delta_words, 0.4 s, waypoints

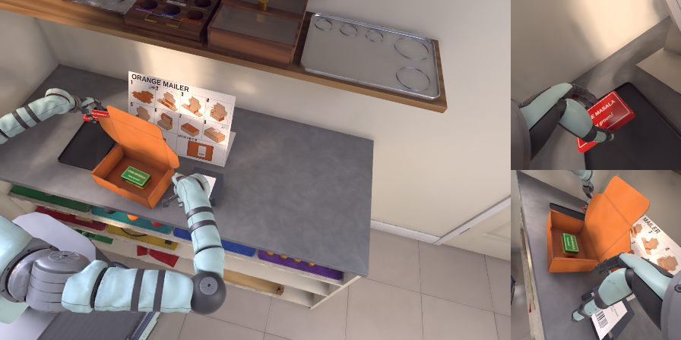R -177 953 503, -16 98 -6, -36 0 93, 79, tips 12 -7 104, 18 85 106, 3 86 105. L -566 1039 897, 21 98 -2, -10 1 -99, 52, tips 12 -7 105, 18 -71 105, 4 -72 105. Base. Camera 1967, 8 84 54, 100 -9 0

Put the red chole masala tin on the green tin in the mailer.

R near 1t500500500i500500500m500500500 L left 29 up 30 near 87 cw 3 close 15t502468493i500523496m500511498 B500500500
